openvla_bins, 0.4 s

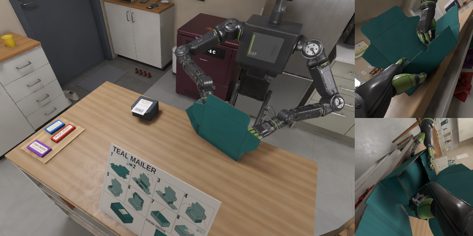R 158 35 1098, -36 83 43, 76 53 -37, 0, tips 15 41 124, 21 55 126, 4 53 125, -12 49 120, -28 51 110. L 377 119 1081, -45 74 49, 80 10 59, 78, tips 59 -58 110, 27 -147 92, 4 -156 99, -16 -148 94, -42 -123 85. Base. Camera 1702, 3 -70 -71

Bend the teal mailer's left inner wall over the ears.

128 128 127 128 128 128 0 127 120 133 128 132 130 128 128 128 127 129 128 128 128 128 128 128 128 128 128 128 203 128 128 128 128 128 128 128 128 128 128 128 128 128 128 128 128 128 128
